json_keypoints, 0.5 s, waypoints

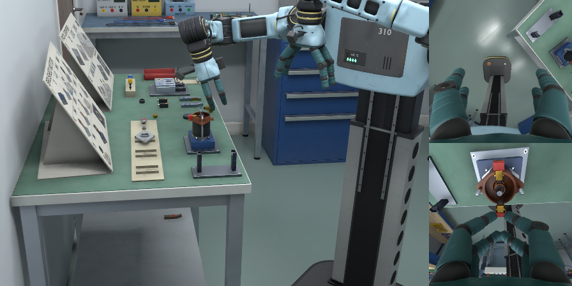R 378 -337 135, -20 25 -95, -74 -67 -2, 10, tips 19 -13 130, 19 13 131, -19 6 128, -19 -6 128. L 408 -51 273, 0 0 -100, 0 -100 0, 112, tips 19 66 131, 19 -66 131, -19 -66 131, -19 66 131. Base. Camera 1590 556 657, -74 -55 -40, -60 80 2
{"right": {"points": [401.9, -367.8, 248.6, 388.8, -327.5, 135.3, 366.8, -347.4, 134.7], "thumb": [18.9, -12.7, 130.3], "index": [18.6, 13.2, 130.6], "middle": [-18.6, 5.5, 128.1], "ring": [-18.6, -6.2, 128.1]}, "left": {"points": [408.7, -51.1, 392.6, 408.5, -116.8, 272.5, 408.5, 14.9, 272.7], "thumb": [18.6, 66.1, 131.0], "index": [18.6, -66.1, 131.0], "middle": [-18.6, -66.1, 131.0], "ring": [-18.6, 66.1, 131.0]}, "base": [0.0, 0.0, 0.000]}

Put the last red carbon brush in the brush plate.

{"right": {"points": [401.8, -365.8, 237.8, 384.5, -329.0, 124.5, 369.9, -342.7, 124.0], "thumb": [18.9, -8.7, 129.3], "index": [18.6, 6.1, 128.6], "middle": [-18.6, 5.5, 129.1], "ring": [-18.6, -6.2, 129.1]}, "left": {"points": [408.3, -51.2, 392.4, 408.1, -116.9, 272.3, 408.1, 14.8, 272.5]}}
